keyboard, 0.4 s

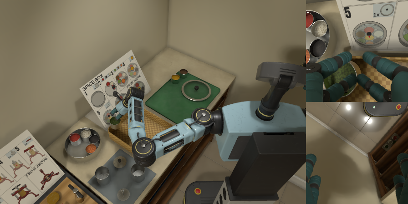R 733 907 893, 0 100 0, -100 0 -1, 112, tips 19 -66 131, 19 66 131, -19 66 131, -19 -66 131. L -198 1020 821, -51 85 14, 56 20 81, 14, tips 19 15 131, 19 -15 131, -19 -7 128, -19 7 129. Base. Camera 1986, 0 74 67, 100 0 0

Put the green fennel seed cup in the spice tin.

L> a75 f8 s51 q8
